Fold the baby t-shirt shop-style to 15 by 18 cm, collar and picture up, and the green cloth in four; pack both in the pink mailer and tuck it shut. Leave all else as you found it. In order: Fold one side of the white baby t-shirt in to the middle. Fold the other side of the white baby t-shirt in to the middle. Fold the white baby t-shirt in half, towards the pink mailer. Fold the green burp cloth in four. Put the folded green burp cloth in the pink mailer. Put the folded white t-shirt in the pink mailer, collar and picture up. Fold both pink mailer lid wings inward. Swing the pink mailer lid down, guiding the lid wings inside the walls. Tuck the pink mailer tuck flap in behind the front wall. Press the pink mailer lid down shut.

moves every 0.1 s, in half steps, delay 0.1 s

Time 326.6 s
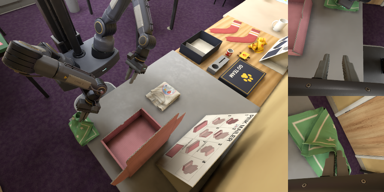C556 R418693337449572453425436483003e399591352 L483664384457581461432500574026e493574472

R501520504504492504500
R503518506504492504500
R504514504507492507500e510520490
R506512500507490510500
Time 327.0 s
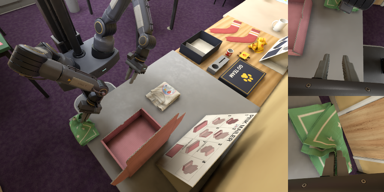C556 R419697338449572453428434477003e402594351 L483664384457581461432500574026e493574472

R507512498506488511500
R510510496506488511500
R511508494506488511500
R513508493507488510500
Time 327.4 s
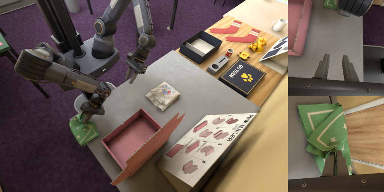C556 R421700337447570452437430468003e405598350 L483664384457581461432500574026e492574472

R511508494507488510500
R508506494506488511500
R507502496506486511500
R506502497506488511500
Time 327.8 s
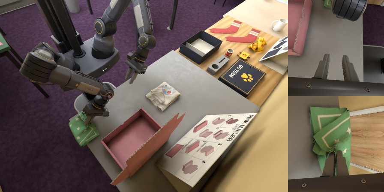C556 R423701336445568451446427460003e408601350 L483664384457581461432500574026e492574472

R501500499504492507500
hold
hold
hold
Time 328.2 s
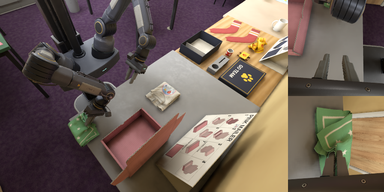C556 R424702336445567450451425455003e409602350 L483664384457581461432500574026e492574472

R499500501500500500509 L499498504501500499500
R499498501500500500514 L500498508504500496500
R500496503 L503496517506500494500
R503494503500500500515 L505494524504500496500
R503494503 L506492534504500496500
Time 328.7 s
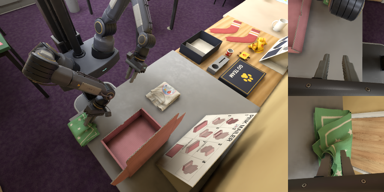C556 R424701336445567450451425455022e409601350 L483663386459583463432500574026e491573472

R503494503500500500504 L508490538504500496500
R503494503 L509488542504500493500
R504494504 L509488545504500493500
R503494503 L511490549506502494500
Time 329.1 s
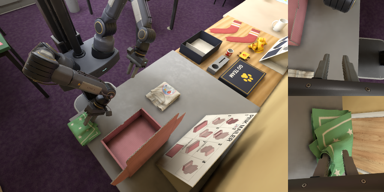C556 R425700336445566450451425455026e409601350 L485662394462586465432500574026e488571478

R503494503 L511490549504500496500
R506492506501500496500 L512488551504500496500
R510488510503500494500 L511486552506500494500
R516482515504500496500 L511488549506500494500
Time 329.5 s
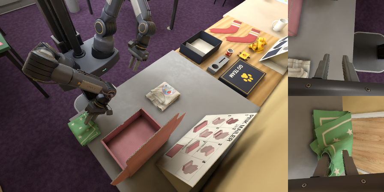C556 R426699337446568450450426454026e409600351 L488659404465588468432500574026e483568484

R520478517504500496500 L509490548506500494500
R519476515504500496500 L509490542504500496500
R514474511506500494500e486488500 L508490541504500496500
R509474506510500490500 L506492534506500494500
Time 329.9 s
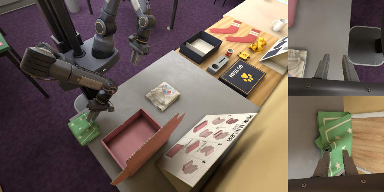C556 R430695340448571452448429452026e408597352 L490657414468590471432500574026e477566490

R503476497514500483500 L505492527506502494500
R497476492517500480500 L503494520506502494500
R497476489517500480503 L502496513504500496500
R497474489518500481500 L499498507
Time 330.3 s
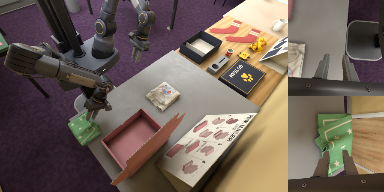C556 R431690339457581460440441446026e399592351 L491656419472592474433500574026e473565493

R497474486518500481500
R496474485517500480500
R496478487517500480500
R497480489517500480500
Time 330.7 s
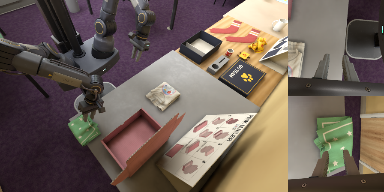C556 R430685336469590471433457439029e387587351 L491656419472593475433500574026e473565494

R497482489518500481500
R497486492518500481500
R497492494515500481500
R497496497510500487500
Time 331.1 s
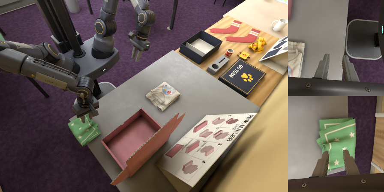C556 R430682334481597483429474435029e376584351 L491656419472593475433500574026e473565494

R499498501e487504493
hold
hold
hold
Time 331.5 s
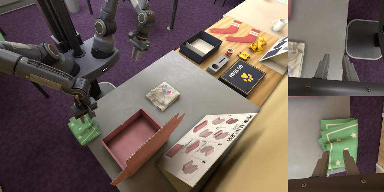C556 R430681334485598486428479434029e372584351 L491656419472593475433500574026e473564493

hold
hold
L497498500
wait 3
R501506504504500496500
R507514507508500491497
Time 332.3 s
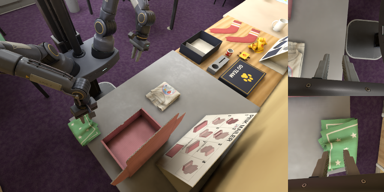C556 R430681334485598485428479434029e372584351 L491656419472593475432500574026e473564493

R513526510511500489500
R519534512510500490500
R521542515508500489500
R523546517508500489496
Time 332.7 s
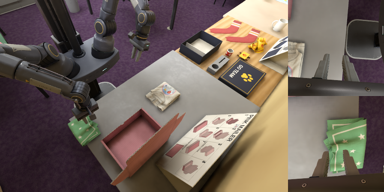C556 R432685335490599491427487433028e372587348 L491656419472593475432500574026e473564493

R521544515511502489500
R521540515511500489500
R517530511508500489500
R511520508508500489500
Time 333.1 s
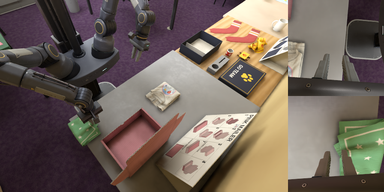C556 R437696339499600499426499433022e374593344 L491656419472593475432500574026e473564493

R504508504
R501500501503500497497
hold
R499498501
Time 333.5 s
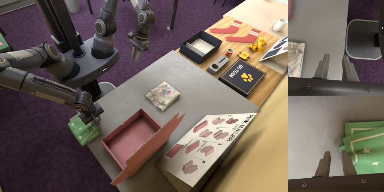C556 R439698339504600504426505433022e373595342 L491656419472593475432500574026e473564494

hold
hold
hold
R499510501
R500520503e506516491
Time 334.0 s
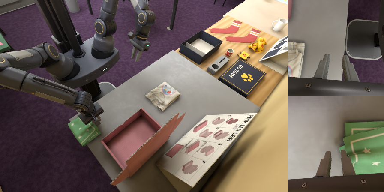C556 R439698340504600504426505433019e373595342 L491656419472593475432500574026e473564493

R501528504e507522487
R503526503
R500522500
R499514501
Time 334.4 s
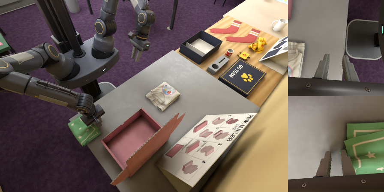C556 R440704340504600504426505433019e374599340 L491656419472593475432500574026e473564494

R499508501
R499506501
R499506501
R499508501 L499500501
hold
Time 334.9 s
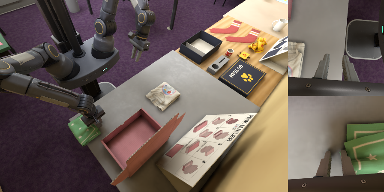C556 R439705340504600503426505433019e375600339 L491656419472593475433500574026e473564494

hold
R500508500
R503508497
R507508493
R510508490
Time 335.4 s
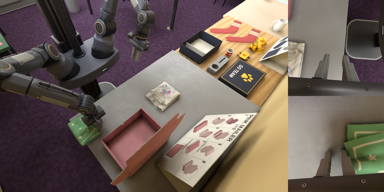C556 R440705339503600503426505433019e375600339 L491656419472593475432500574026e473564493

R513506487
R514506486
R513508484
R511508486
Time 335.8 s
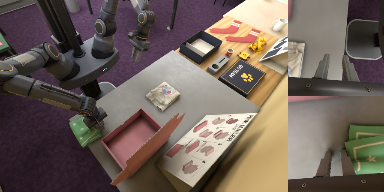C556 R443705336503600503426505433019e377601339 L491656419472593475432500574026e473564493

R510506487
R511508486
R511508486
R510506484
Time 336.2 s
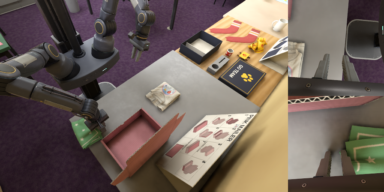C556 R445705333503600503426505433019e378603338 L491656419472593475432500574026e473564493

R508506486
R508506486
R507506490
R504508493
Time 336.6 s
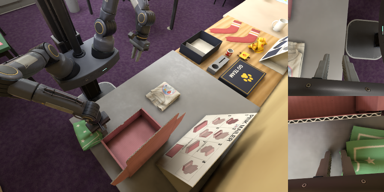C556 R447705331503600504426505433019e380604337 L491656419472593475432500574026e473564493

hold
hold
hold
R500500500499492499503
R499490501499486499505
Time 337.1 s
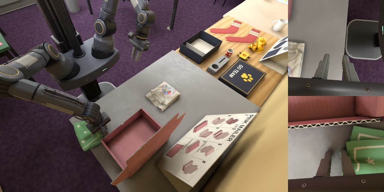C556 R448705330503600503426505433019e380605337 L491656419472593475432500574026e473564493

R500478503499484499500
R501468504499484499503e492492503
R501468504497484500500e492492503
R499474504499482501500
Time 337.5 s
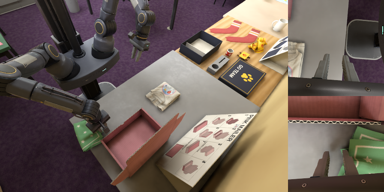C556 R448701330503600503434504425026e379603338 L491656419472593475432500574026e473564494

R499482504499474501500
R497490503500468500504
R494494503500464500500
R494496503500462500500
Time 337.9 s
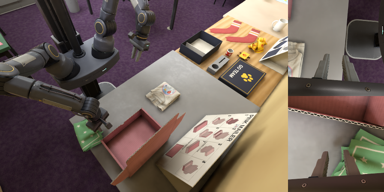C556 R448698331502600502450503413030e378602338 L491656419472593475432500574026e473564494

R493496504497462500500
R493496504497462500504
R493494504499462499500
R490496504500462500500e489510494
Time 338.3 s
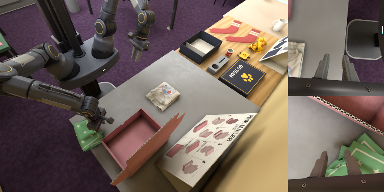C556 R447697331502600502475502403034e376603338 L491656419472593475433500574026e473564494

R490496504499462501500e489510494
R490496504499464501504
R490496504500464500500
R489496506500462500500
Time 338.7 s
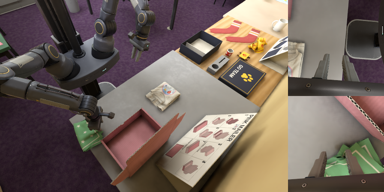C556 R445697332501600502502502400038e374604337 L491656419472593475432500574026e473565494

R489498506499462499500
R490498504497462500504
R490498504499462501500
R490496504500464500500
